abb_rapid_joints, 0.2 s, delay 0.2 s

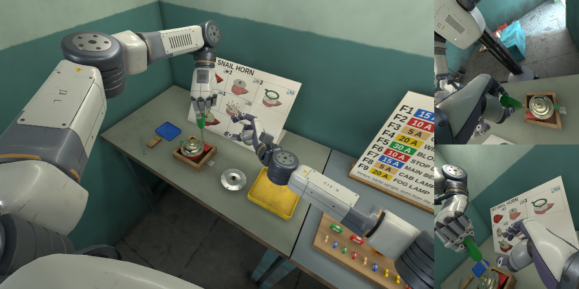R joints 55 14 -82 84 -28 -21 153, 595 189 184, 11 94 -32, 97 -3 24, 46, tips 15 16 124, 23 77 125, 6 77 125, -10 40 66, -21 39 60. L joints 95 32 -107 51 126 -111 -140, 574 293 224, 0 0 -100, 93 36 0, 11, tips 15 -29 124, 15 -65 125, 7 -46 62, -10 -42 56, -22 -42 51. Torso joints 776. Base. Head 24 48. Camera 122 32 646, 61 27 -74, 41 -91 0
T_ROB_R: MoveAbsJ [54.7,13.7,-81.6,83.6,-27.7,-20.9,152.8], vmax, fine, tool0;
T_ROB_R: g_MoveTo 46.2;
T_ROB_R: Set_thumb [15.0,16.2,124.4];
T_ROB_R: Set_index [23.3,77.4,125.3];
T_ROB_R: Set_middle [6.3,77.5,125.2];
T_ROB_R: Set_ring [-9.7,40.3,65.9];
T_ROB_R: Set_little [-21.5,39.0,59.6];
T_ROB_L: MoveAbsJ [95.4,32.2,-107.0,50.6,125.8,-111.2,-139.5], vmax, fine, tool0;
T_ROB_L: g_MoveTo 11.2;
T_ROB_L: Set_thumb [15.2,-29.1,124.2];
T_ROB_L: Set_index [15.0,-65.1,125.0];
T_ROB_L: Set_middle [6.6,-45.5,62.4];
T_ROB_L: Set_ring [-10.4,-42.2,56.0];
T_ROB_L: Set_little [-22.1,-42.2,50.5];
Set_torso [775.9];
Set_base [0.0,0.0,0.0];
Set_head [24.0,48.0];

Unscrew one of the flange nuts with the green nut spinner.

T_ROB_R: MoveAbsJ [59.0,13.1,-86.3,80.7,-4.0,-14.8,145.9], vmax, fine, tool0;
T_ROB_R: g_MoveTo 46.1;
T_ROB_R: Set_thumb [14.8,15.7,124.4];
T_ROB_R: Set_index [22.7,78.1,125.2];
T_ROB_R: Set_middle [6.1,77.6,125.2];
T_ROB_R: Set_ring [-9.8,40.2,65.6];
T_ROB_R: Set_little [-21.5,39.1,59.6];
T_ROB_L: MoveAbsJ [95.3,32.3,-107.0,50.7,125.8,-111.1,-139.5], vmax, fine, tool0;
T_ROB_L: g_MoveTo 0.0;
T_ROB_L: Set_thumb [16.3,-40.4,121.2];
T_ROB_L: Set_index [17.1,-54.8,122.5];
T_ROB_L: Set_middle [6.6,-45.2,62.8];
T_ROB_L: Set_ring [-10.2,-42.1,56.3];
T_ROB_L: Set_little [-21.7,-42.2,50.4];
Set_base [0.0,0.1,0.0];
Set_head [23.9,48.0];
